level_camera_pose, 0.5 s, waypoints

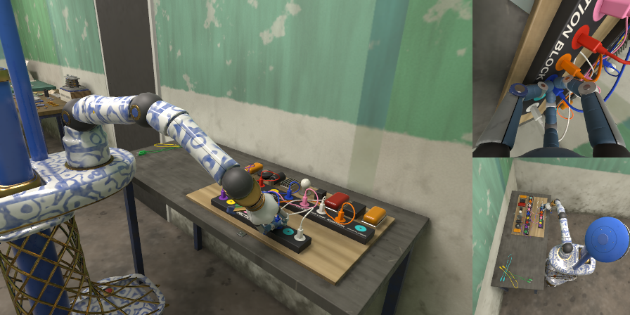R 121 508 757, 46 76 46, 53 -65 54, 3, tips 0 -4 143, 11 6 145, -10 5 144. Base. Camera 558, 0 37 93, 100 -1 0
R530627439546576546553435554003t500500500i500500500m500500500 B500500500

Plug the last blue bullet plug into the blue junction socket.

R530627440546576546553435554000t500505497i491494495m509494495
